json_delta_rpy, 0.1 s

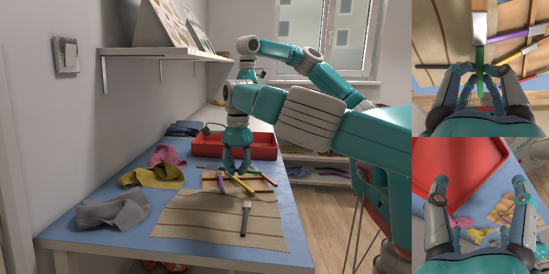R 505 -284 229, 0 0 -100, 0 100 0, 126, tips 0 -73 123, 72 0 123, 0 72 123, -72 0 123. L 510 70 88, 0 -2 -100, 70 -72 1, 15, tips 0 13 123, 15 0 123, 0 -15 123, -14 0 122. Base. Camera 464 825 371, 17 -95 -24, -98 -18 0

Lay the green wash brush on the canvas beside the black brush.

{"left": {"position": {"x": -1.1, "y": 3.4, "z": 0.1}, "rotation": {"roll": 0.0, "pitch": 0.1, "yaw": 4.4}, "grip": 0.00}}
